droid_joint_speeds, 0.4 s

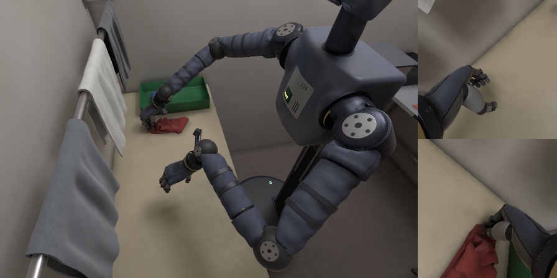R joints 61 45 -89 71 49 -34 44, 647 -305 820, 0 1 -100, 100 6 0, 0, tips 14 43 125, 22 52 126, 2 50 126, -13 47 122, -28 49 109. L joints 49 32 -70 110 22 -83 68, 518 81 914, 0 0 -100, -100 3 0, 52, tips 15 -13 124, 21 -80 125, 4 -80 125, -13 -81 122, -27 -83 109. Torso joints 765. Base. Camera 463 497 1636, -9 -64 -76, -99 14 0

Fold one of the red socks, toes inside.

[0.06, 0.13, 0.04, 0.25, -0.03, -0.15, 0.05, 1.00, 0.000, 0.000, 0.000, 0.000, 0.000, 0.000, 0.000, 0.000, 0.000, 0.000, 0.000, 0.000, 0.000, 0.000, 0.000, 0.00, 0.00, 0.00, 0.01, 0.00, 0.00, 0.00, 0.46, 0.000, 0.000, 0.000, 0.000, 0.000, 0.000, 0.000, 0.000, 0.000, 0.000, 0.000, 0.000, 0.000, 0.000, 0.000, 0.000, 0.000, 0.000, 0.000]
